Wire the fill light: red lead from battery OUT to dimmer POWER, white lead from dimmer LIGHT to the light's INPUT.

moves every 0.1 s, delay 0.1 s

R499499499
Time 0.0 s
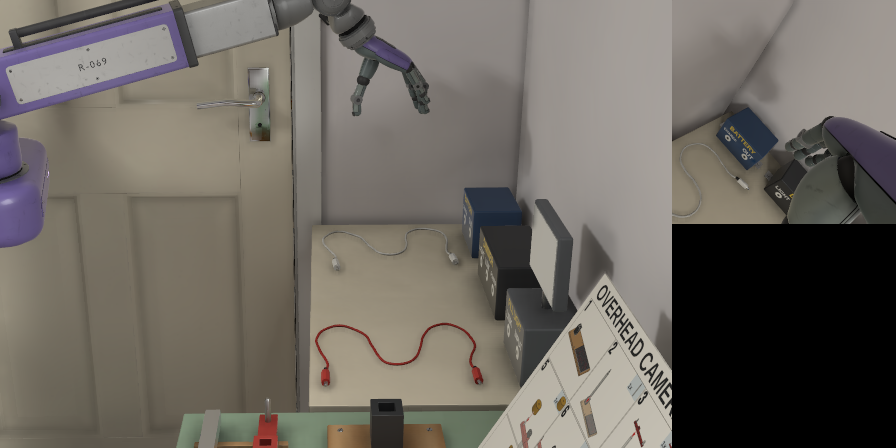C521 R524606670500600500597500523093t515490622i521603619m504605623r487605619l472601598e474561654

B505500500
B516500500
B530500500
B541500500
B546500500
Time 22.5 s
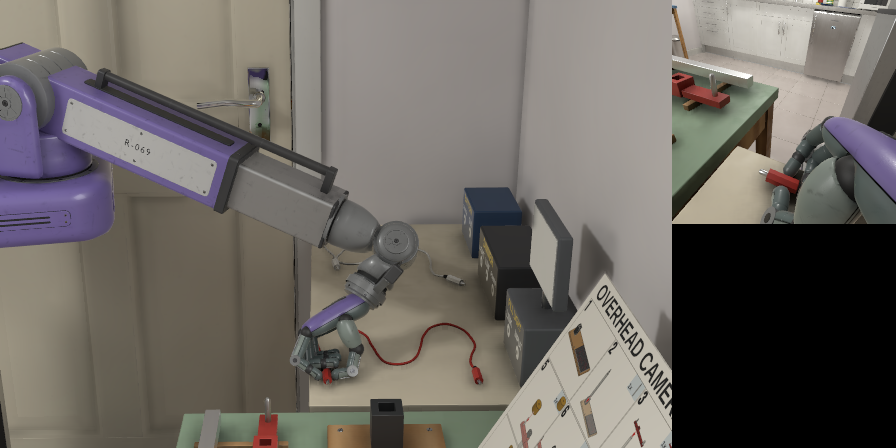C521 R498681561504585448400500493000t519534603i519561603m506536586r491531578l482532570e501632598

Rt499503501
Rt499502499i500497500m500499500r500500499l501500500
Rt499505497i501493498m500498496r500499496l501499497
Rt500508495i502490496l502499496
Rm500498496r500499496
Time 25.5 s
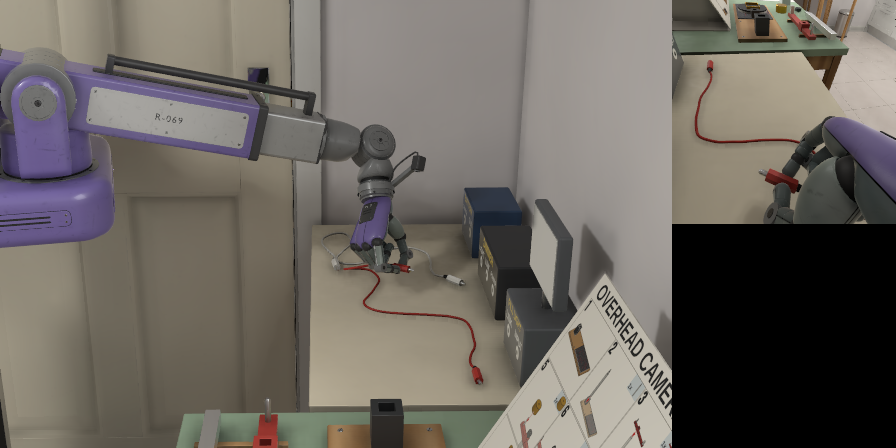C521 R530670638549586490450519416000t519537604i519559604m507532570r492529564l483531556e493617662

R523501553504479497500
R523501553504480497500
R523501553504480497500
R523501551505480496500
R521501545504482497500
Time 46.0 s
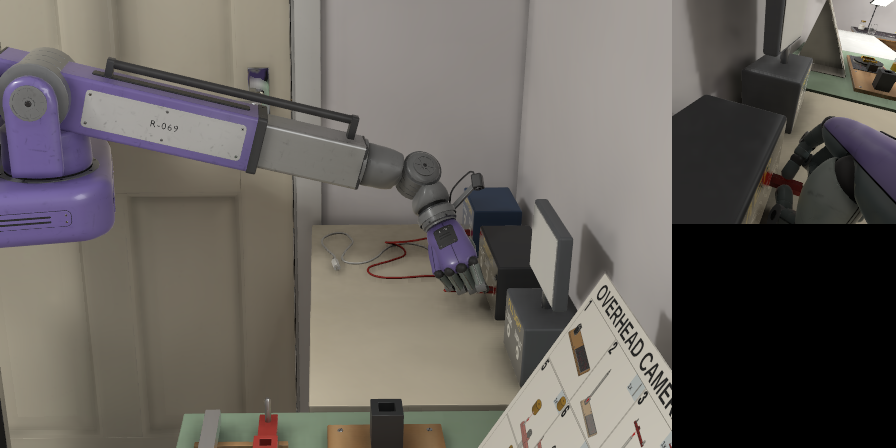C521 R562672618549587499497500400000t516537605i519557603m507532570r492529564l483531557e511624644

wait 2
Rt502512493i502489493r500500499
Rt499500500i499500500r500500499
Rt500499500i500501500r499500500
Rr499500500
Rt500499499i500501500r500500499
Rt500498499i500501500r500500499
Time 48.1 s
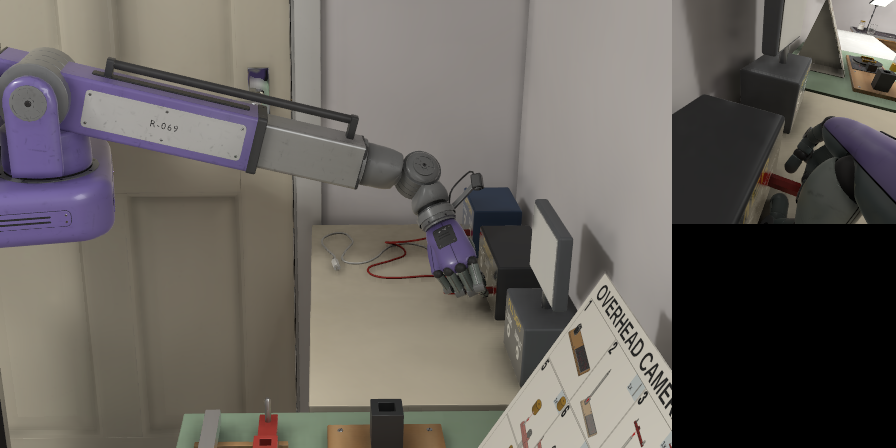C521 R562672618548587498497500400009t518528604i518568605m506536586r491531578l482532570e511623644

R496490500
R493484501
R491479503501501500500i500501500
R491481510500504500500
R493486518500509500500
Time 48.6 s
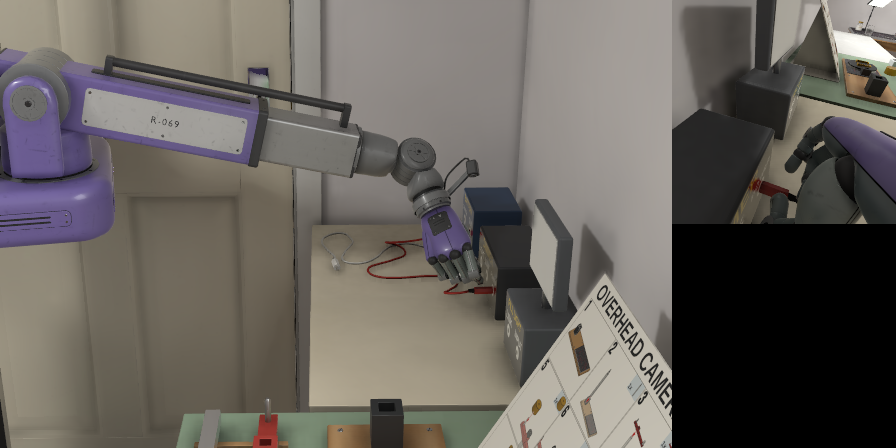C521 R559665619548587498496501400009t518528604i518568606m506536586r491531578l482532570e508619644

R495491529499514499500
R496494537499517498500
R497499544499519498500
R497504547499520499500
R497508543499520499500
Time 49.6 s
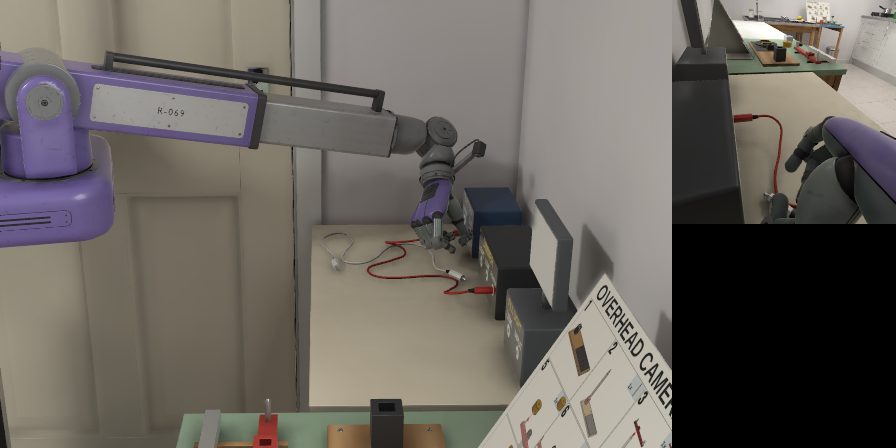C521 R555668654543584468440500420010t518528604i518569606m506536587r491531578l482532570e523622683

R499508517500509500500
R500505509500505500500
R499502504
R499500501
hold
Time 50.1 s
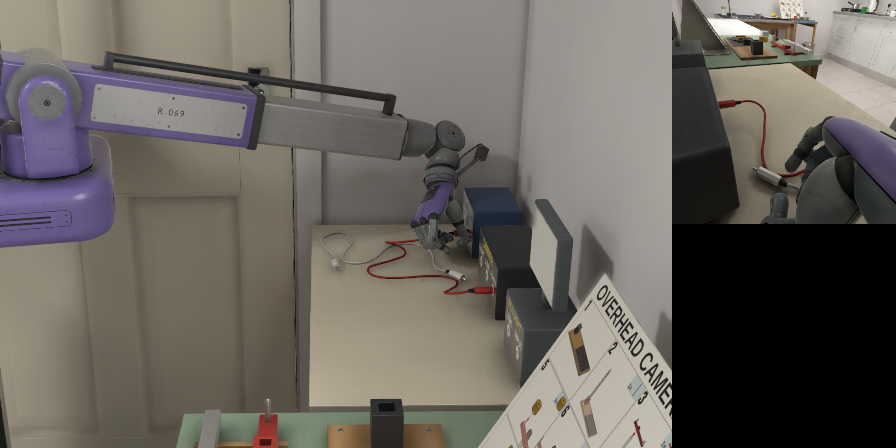C521 R554671660540584463432500427009t518528604i518569606m506536587r491531578l482532570e529625692

hold
hold
hold
R499499499
R499499498
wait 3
R497502499500502500500i500499500
R493505499500503500500
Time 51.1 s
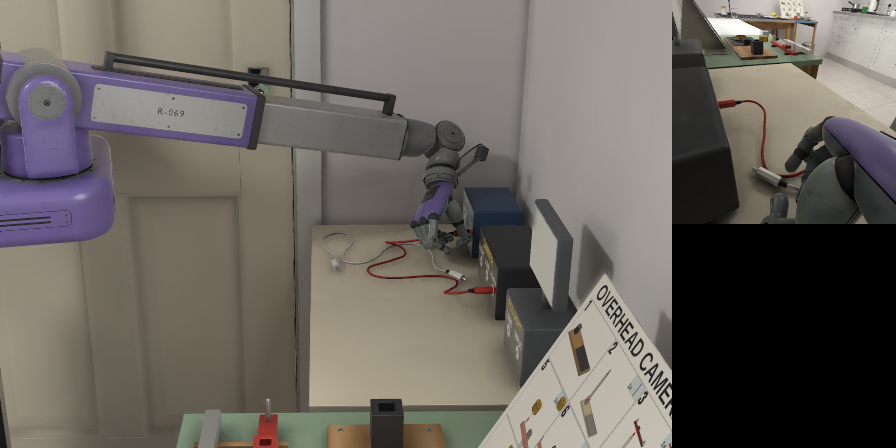C521 R554671660539584463432500427009t518528604i518569606m506536587r491531578l482532570e528625691

R489511498500505500500
R486515497500506500500
R489516497500505500500
R494515498500503500500
R500511496
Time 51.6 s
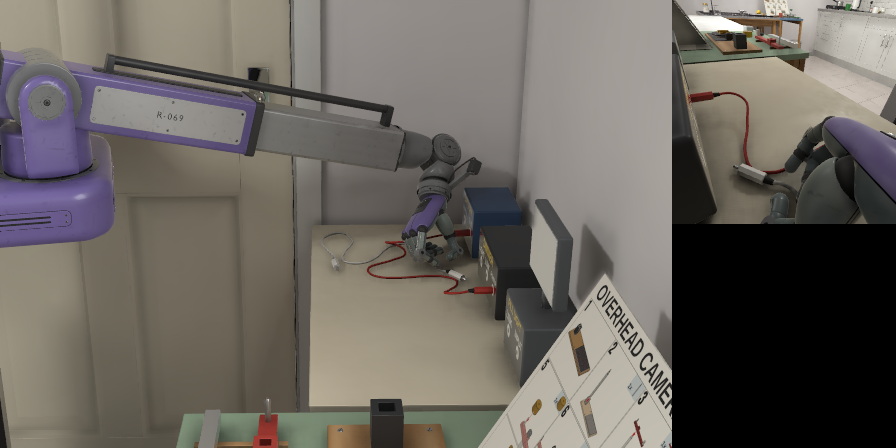C521 R549678659536584459426500433009t518528604i518568606m506536587r491531578l482532570e527631691

R504507493
R506503490
R507501489
R508500488i499501500
R508500488
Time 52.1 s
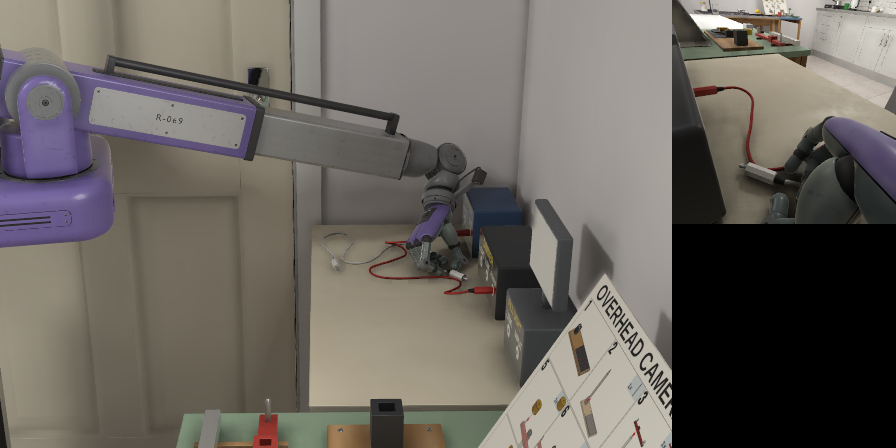C521 R551681656536584459425499433009t518528604i518567605m506536587r491531578l482532570e529634688

R507500489
R506500491
Ri499502501
hold
Ri499502502
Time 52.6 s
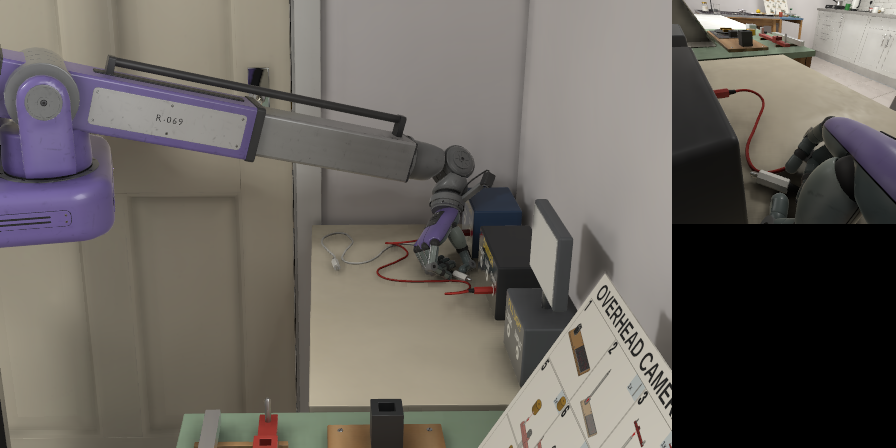C521 R554681652536584459425499433009t518528604i518567604m506536587r491531578l482532570e532634685

hold
Ri499503502
R501500498
R502500497501498500500
R503500496501496500500i499503502
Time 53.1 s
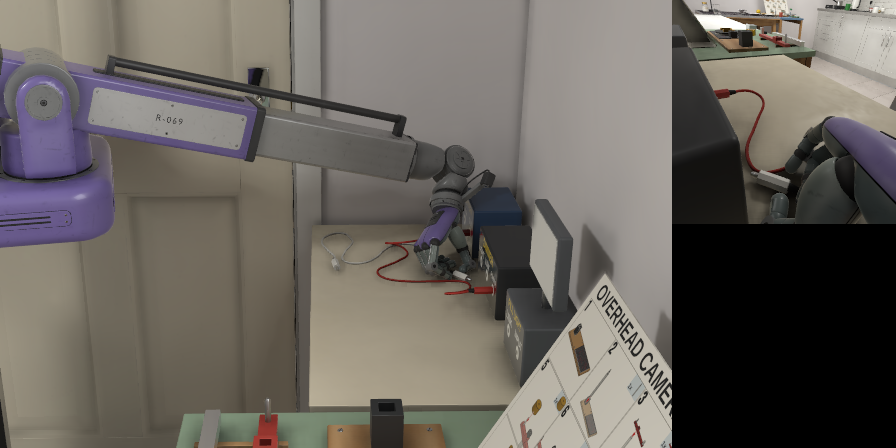C521 R555681652536584459426499433009t518528604i518567605m506536587r491531578l482532570e532634685

R504500495500495499500
R503501495500495499500
R502504496
hold
R501504498t500501500i500500501
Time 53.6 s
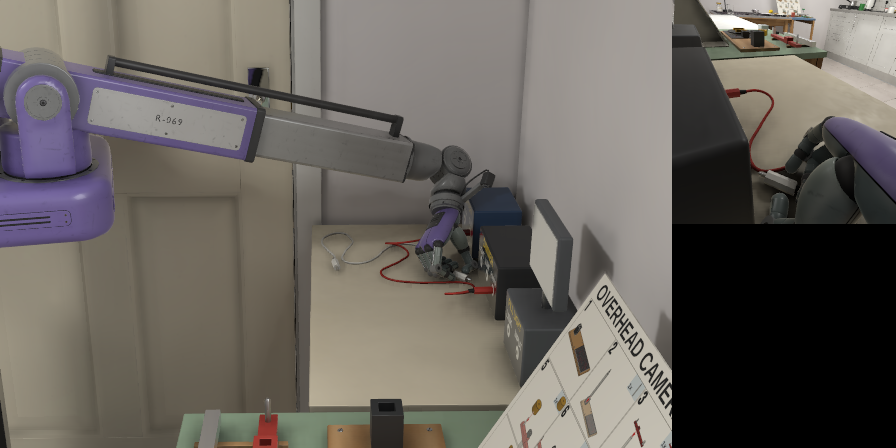C521 R556681651539584462430500429009t518528604i518567605m506536587r491531578l482532570e531634684

Rt500505500i501496500
hold
hold
Ri500496500
Ri500496500
Rt499502500i500496500
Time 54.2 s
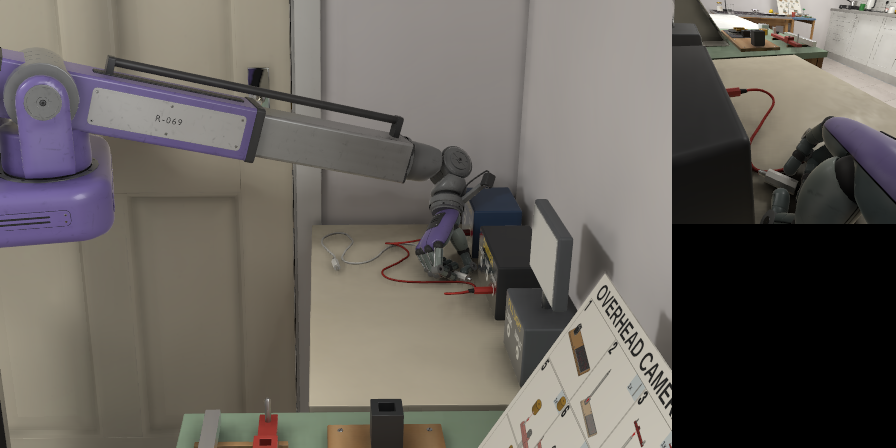C521 R556681650539584462430500429002t518532603i519563604m506536587r491531578l482532570e531634683

Rt499503501i500496500
Rt499504500i500496499
Rt499500500i500499500
Rt500504498i501496497m500499498r500499498l500500499
Rt500508496i502492495m500498496r500499496l501499496
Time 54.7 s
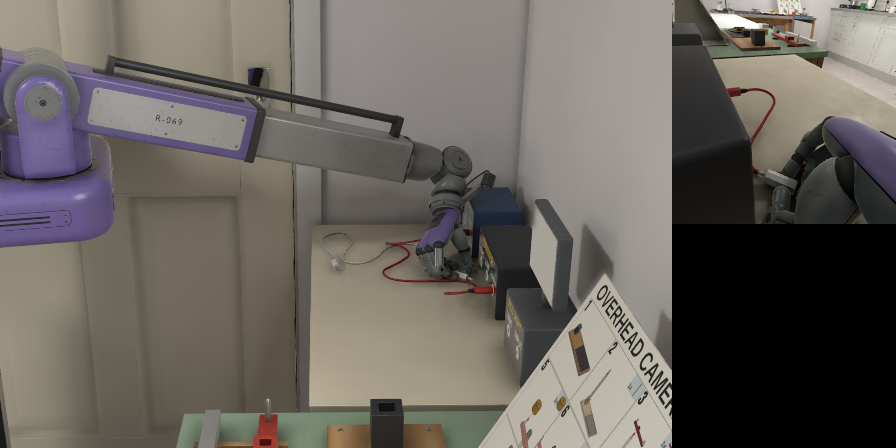C521 R556681651539584462430500428000t518534604i519559604m506536587r491532578l482532570e531634683

Rt500511495i502490494m500498496
Rm500498496r500499496l502499496
Ri502490494m500498496r500499496l502500496
Rt501510495m500499496r500499496l501500496
Rm501499496r500499496l501499496
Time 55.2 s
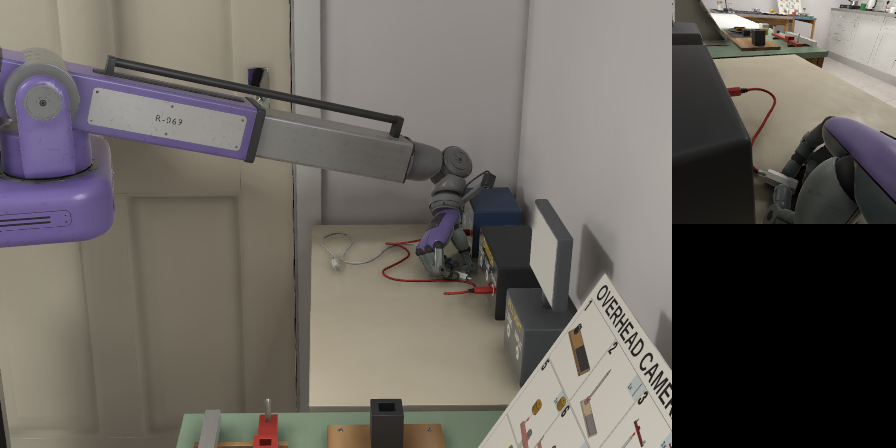C521 R556681650539584462430500428000t518536603i520558603m506534581r491530575l483531565e531634683

Rm501499496r500499496l500499496
Ri496491495m500499496r500499496l500500496
Rt500510494m500499496r500499496l500500497
R500499498m500499496r500499496
R498495499i502490495m500500496r500500496l500500498
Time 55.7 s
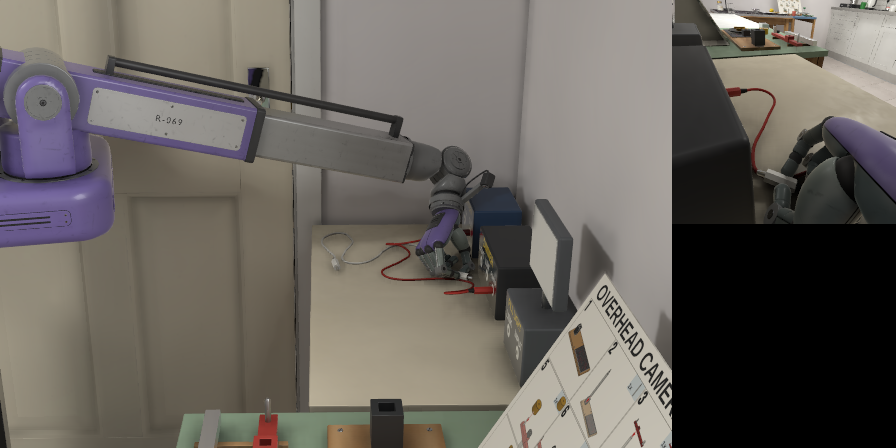C521 R556681650539584462430500428000t518537604i519558603m507532575r491529569l484531559e531634683

R498490498500499500500r500500496
R497487498500497500500t501509495i502490495m500501498r500500496
R497488498500493500500t501505497i501493497m500501498r500500496
R497492497500489500500t501504497i501494497
R497495497500485500500
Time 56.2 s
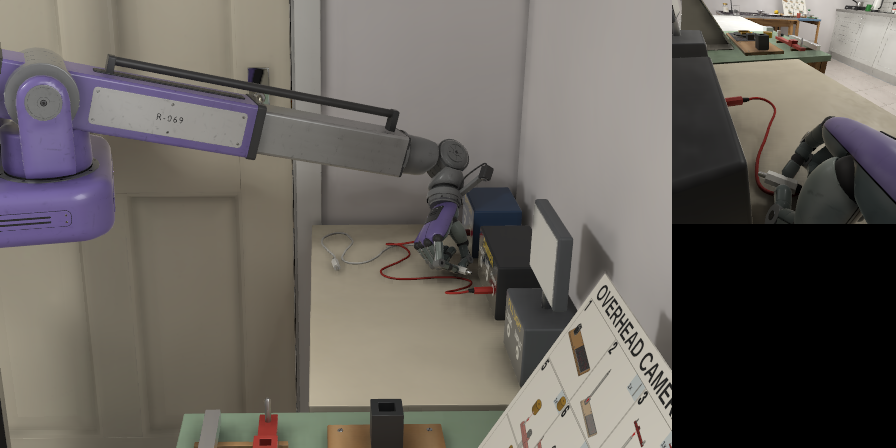C521 R555677650540584464433500425000t517536604i519558604m507532571r492529565l483531556e528630683

R497495497500482500500
R497494496500481499500l501500502
R497495496500480499500
R497495496500481500500t500506497i501493496
R497495496500481500500t500507496i501492495
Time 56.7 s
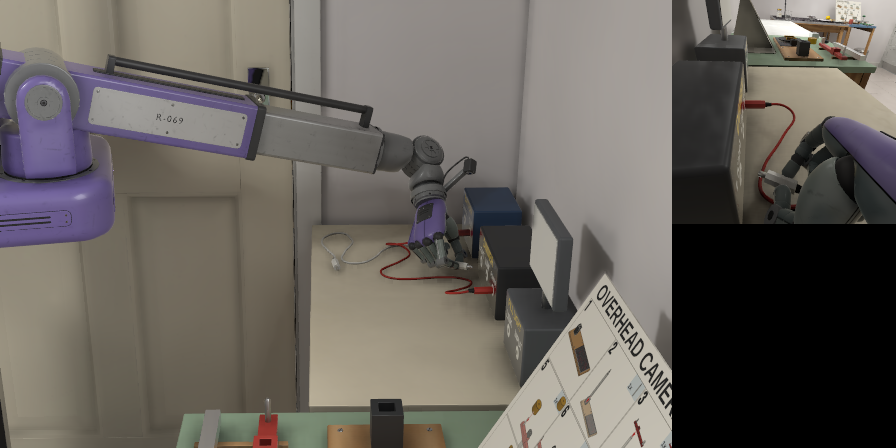C521 R555675649549584478459500409000t518536604i519558604m507533570r492529564l483531556e516628679

R498494495500481499500t500505498i501494497l500500501
R498495496500482499500t501506496i502493496
R498496496500485500500t501507496i502492496
R498497497500488500500t501506496i501493496
R499497498500491500500t500505497i500494497
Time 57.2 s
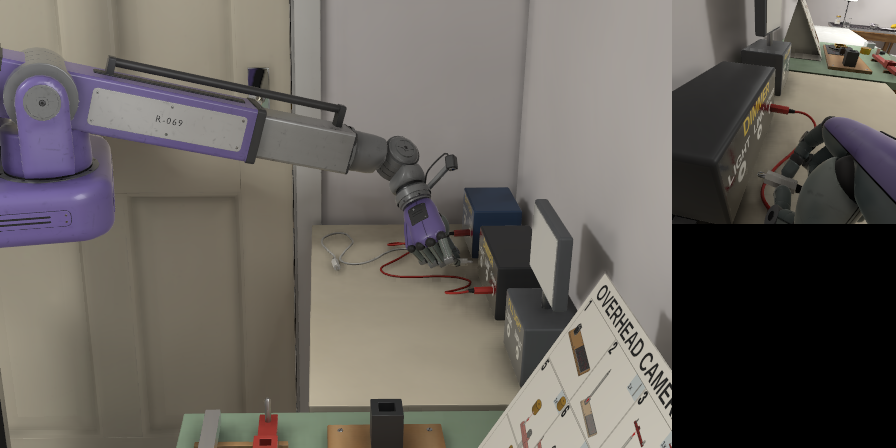C521 R554673648554584494489500401000t517536604i520558604m507533570r492529564l483531556e504626671

R499498498500494499500
hold
R499499499
hold
hold
R501499499500499501500
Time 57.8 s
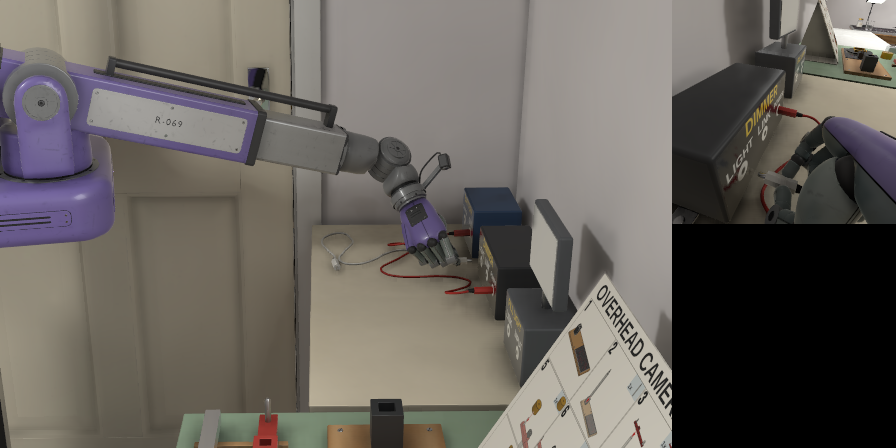C521 R554672648555584499498500400000t517536604i519558604m507533570r492529564l483531556e501625669

R503499499500498502500
R505500498500497503500
R507500498500497504500
R507499499500497503500
R506499499
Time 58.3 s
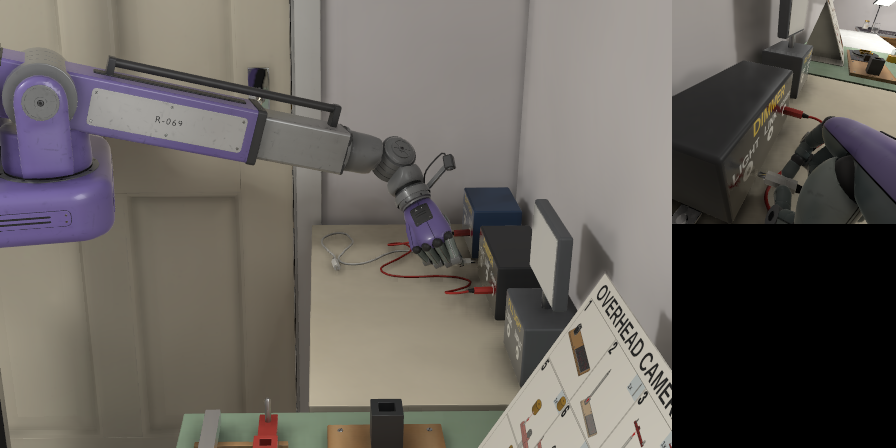C521 R556673647551586500501500400000t517536604i519558604m507533570r492529564l483531556e504625668

R504499499
R504499499
hold
R501499500
Rt501505497i501493496
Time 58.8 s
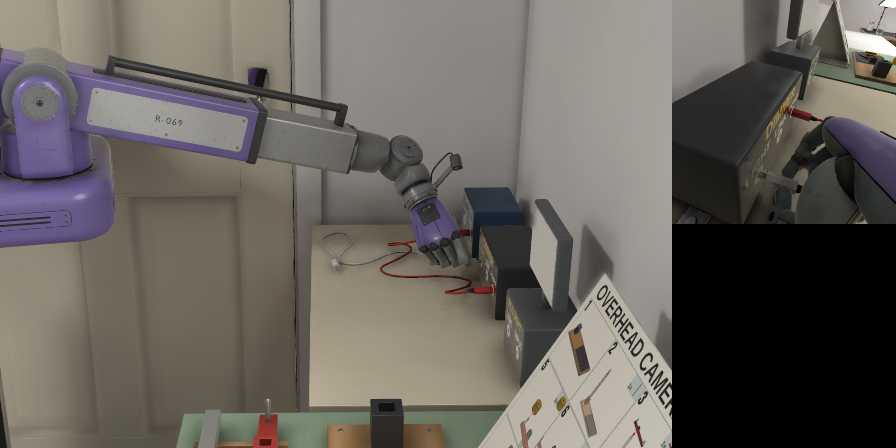C521 R558672647550586501503500400000t517536604i519558604m507533570r492529564l483531556e506624668

Ri501494496
Ri501493496
R501500499501501500500t502510494i502489493m500500502r500501500l501500503
R501499499501502500500t503516490i504484489
R502499500500503500500t504521486i505480485m500500501r500501499l501500502
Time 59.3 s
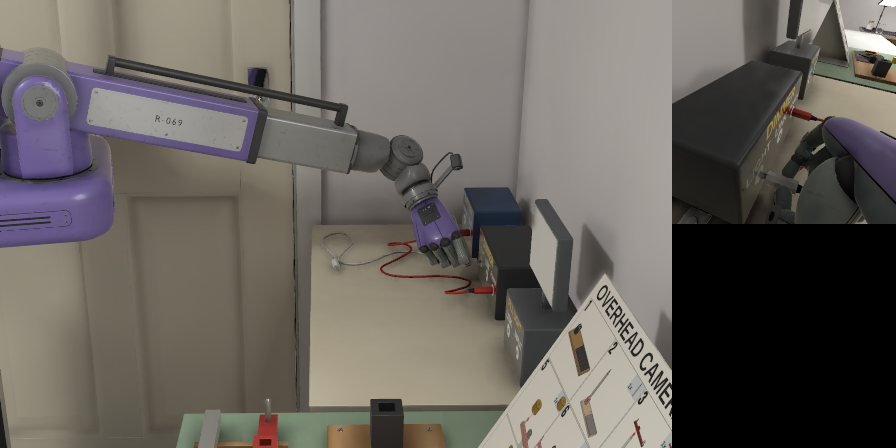C521 R558673647550586501502500400000t517536604i519558604m507533571r492529565l483531557e506624668

R504499500500505500500t504523484i505479483r500500498
R505500500500506500500t504523483m500500499
R505500500500505500500i505481485
R506500499500503500500m500500499l501500500
R507500499
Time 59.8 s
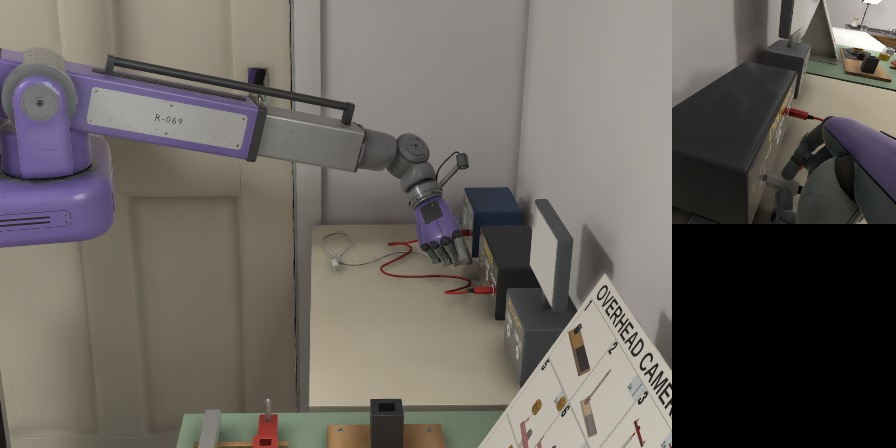C521 R559672648550586497494500400000t515536605i519556603m507533571r492529565l483531557e509624670

R508500499
R509501499
R508501499
hold
hold
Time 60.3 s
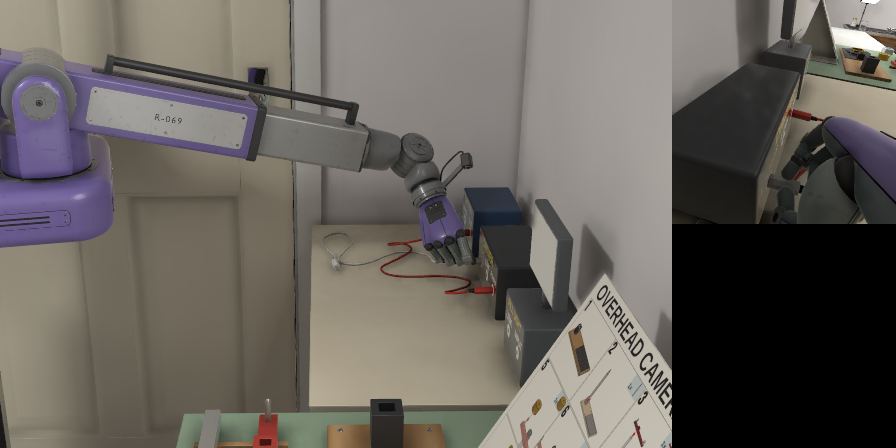C521 R561672647551586497494500400000t514537605i519557603m507533570r492529565l483531557e511624670

R503501499
R501500499
R499500499
R497500499
R497500499
hold
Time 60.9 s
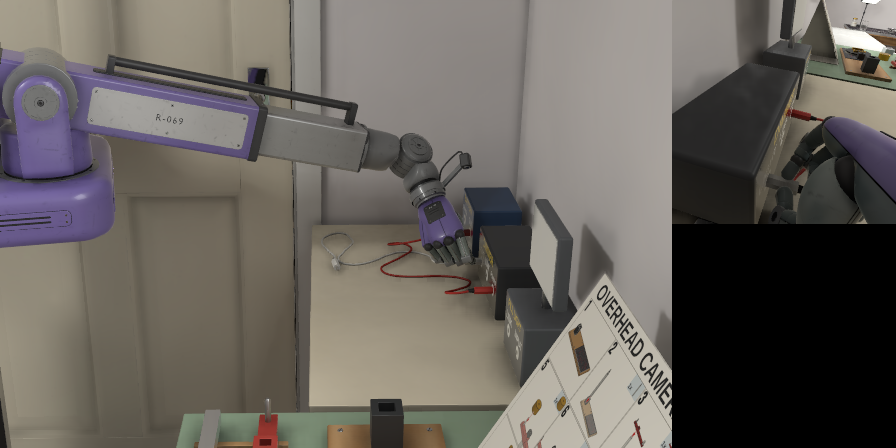C521 R561672647551586497494500400000t515537605i519556603m507533570r492529565l483531557e510624670

R498499499
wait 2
R498499499500501500500t502513492i502489493r500500499
Rt499500500i500501500r500500501l499500500
Rt500499500r499500500l499500500
Ri499501500r500500499l501500500
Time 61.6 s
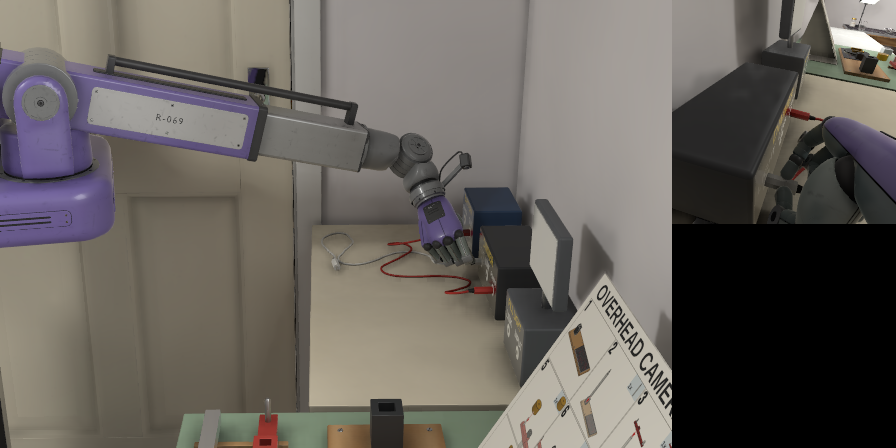C521 R560672647550586497493500400000t515537605i520557604m507533570r492529565l483531557e510624670

Rt500499499r500500499l501500500
Rt500499499i499501500
Rt500495500i499505501m500500501r500500501l500500501
Rt500491498i498510501m500501507r500500505l500500505
Rt502491500i499510501m500501506r499501509l500499507
Rt502497499i499505501m499502511l499501507
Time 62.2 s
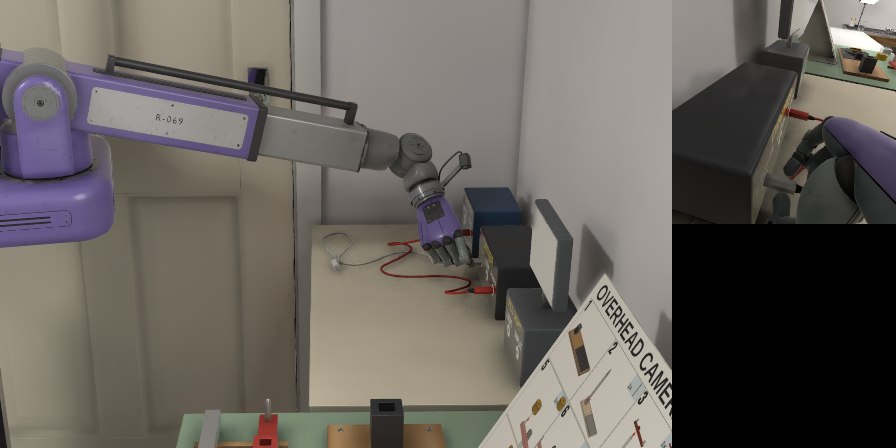C521 R560672647550586496493500400002t515531605i518563605m507533572r492529566l483531557e510624670

Ri500501500m499502506r499501506l500501505
Rt501502499i500499500m499502506r500502505l500502507
Rm500501503l500501506
Rm500501503l500501505
Rm500501503
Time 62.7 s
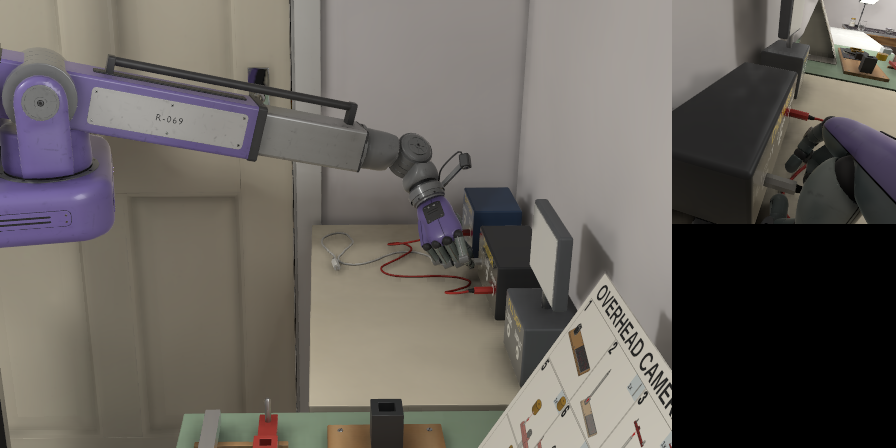C521 R560672647550586496493500400009t518528604i518568605m506535582r492531577l483532568e510624670

Rm500501503
hold
Rm500501502
R498495500
R496490500
R492483500
R488479500t500498500i500502500
R482480503500504501500t500497500
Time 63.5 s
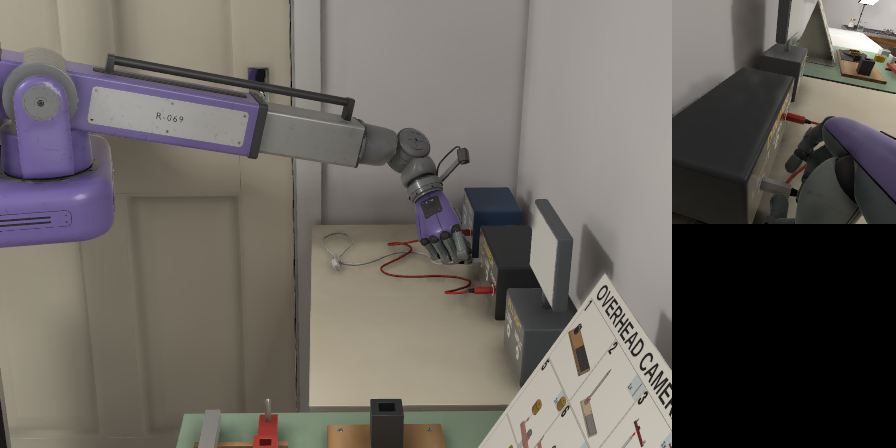C521 R559669648550586496493500400009t518528604i518568605m506537586r492532578l482532570e509621670

R477486507501509501500
R471491511501514502500
R464494514501518502500
R459497518501520502500
R456499519501520503500
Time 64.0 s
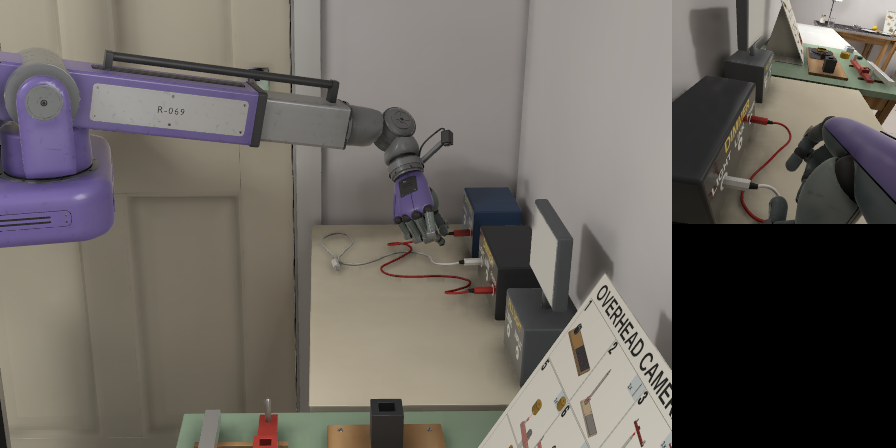C521 R546662652547587489476501403013t518525604i518570605m506537587r492532578l482532570e503615676

R456503518502520503500
R458506517502520503500
R461508516501521503500
R463510515501521504500
R465511514502520504500
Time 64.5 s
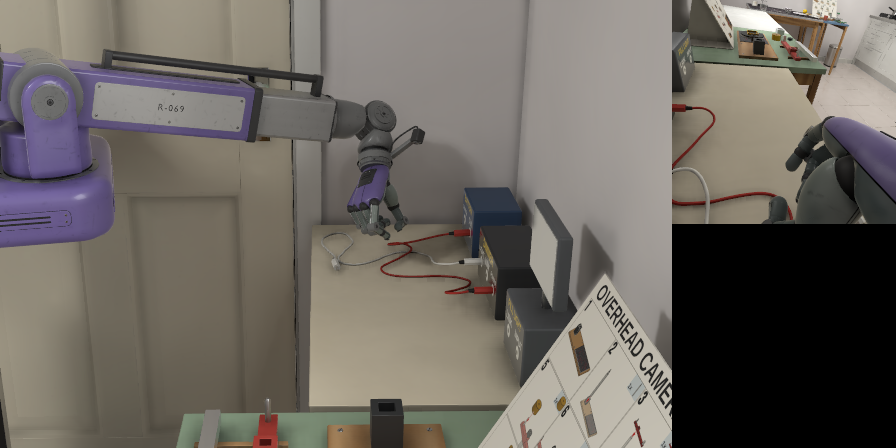C521 R524664660538589476445502417013t518525604i518570605m506537587r492532578l482532570e496615686

R466512514502519503500
R470511512501517503500
R476510510501514502500
R483507506501510502500
R489504503501506501500
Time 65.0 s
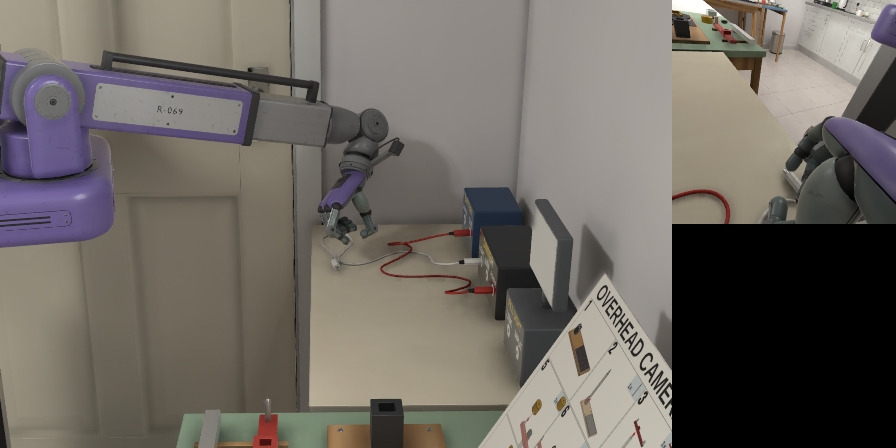C521 R508670667526591468422500437013t518525604i518570605m506537587r492532578l482532570e493620691

R495502501501503501500
R498500500
hold
hold
R498502496501500501500t500501500i500499500
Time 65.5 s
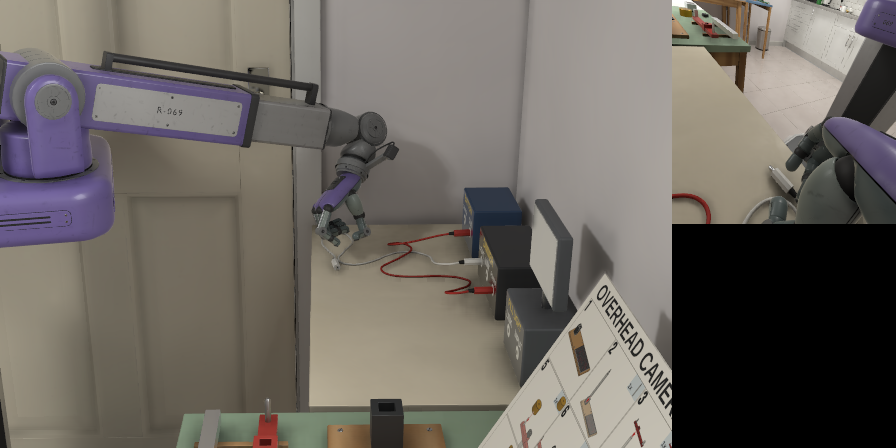C521 R505671668524592467419500441013t518525604i518570605m506537587r492532578l482532570e493620692

R496504492502499501500t500503499i500496498m500499499r500499499
R492508485504497503500t500501500i500499500m500499500r499500500
R489512481505496504500t500502499i500498499r500500499
R489514482505497504500t500500501i500501501m500500501r499500500
R492514486504498502500
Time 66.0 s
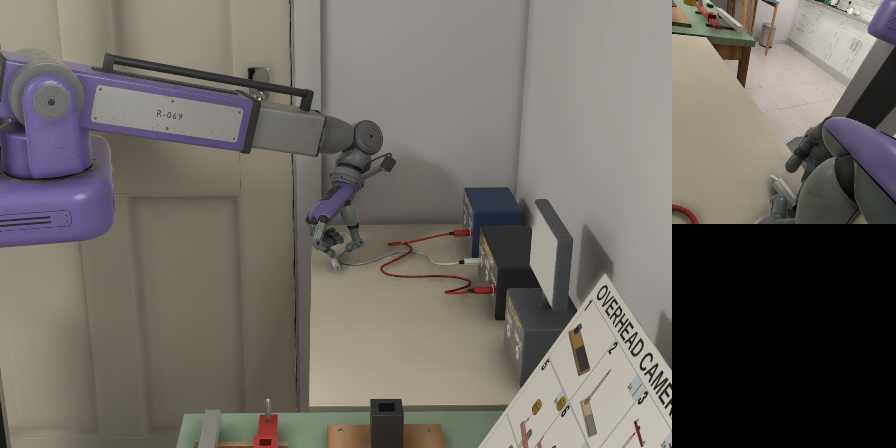C521 R502675662520594473421499438010t518527603i518568605m506536586r491532578l482532570e490622686

R496513493
R498512498
R499508504r501500499
R498503508
R498500508499500499500
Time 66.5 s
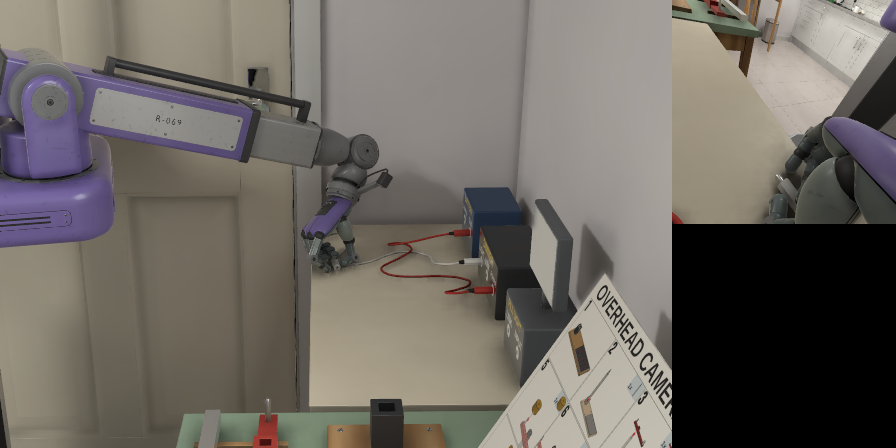C521 R500681661520595476422500437010t518527604i518568605m506536587r491532578l482532570e488627682

R499500506497500498500t499500500
R499500503494500496500
R499501502492500493500i499500500
R499501502491499492500
R499501502491499493500
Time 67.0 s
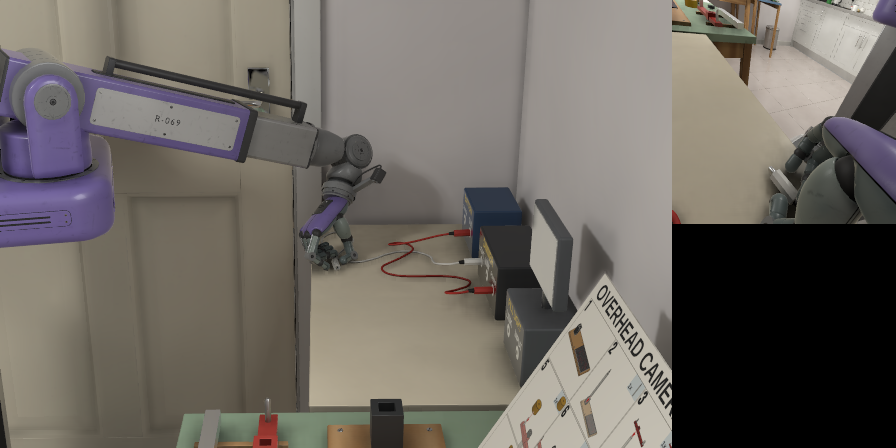C521 R500681663526591468422500437010t518527604i518568605m506536587r492532578l482532570e486628687

R500501502493500495500t498500500
R500501501496500497500i499501501
hold
Rt498499500
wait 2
R501500500t500503500i500497500
R501500500500499500500t500504500i500496500
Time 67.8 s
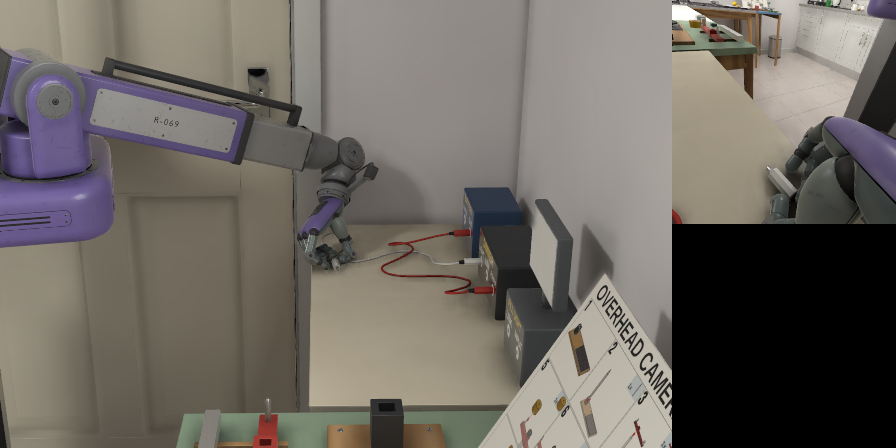C521 R500681663532586460422500437010t517527604i518568605m506536587r492532578l482532570e483631691

R501500500500493500500i501495500
R500500499500485500500t500503500
R499499499500480499500t499500500i500499500
R499499499500481499500t500504499i501495498m500499497r500499497l500500499
R499499499500488500500t500508497i501491495m500498496r500499496l501499496
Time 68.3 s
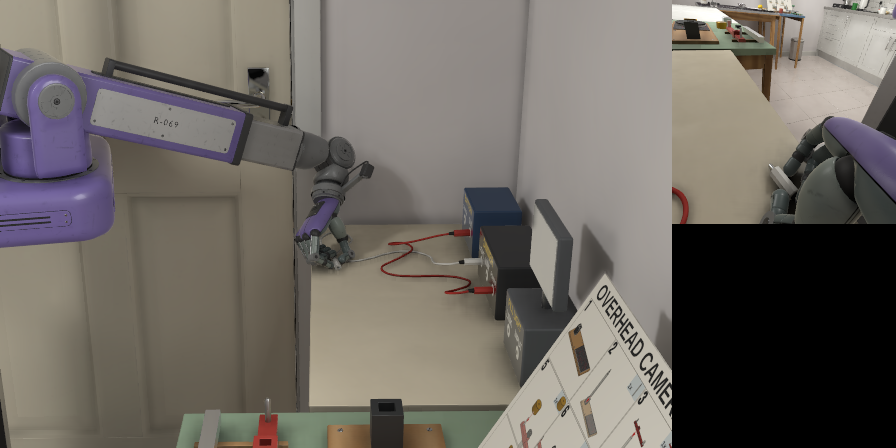C521 R501681664538586466434500425003t518531604i518563605m506536587r492532578l482532570e478631691

Rt500510496i502490494m500498496r500499496
R500500500500505500500t500507497i501494497m500498496r500499496l502499496
R500500500500513500500t500503499i500498500m500498496r500499496l502500496
R501501499500517500500t500502500i500499501m500499496r500499496l501500496
R501502499500517500500m500499496r500499496l501500497
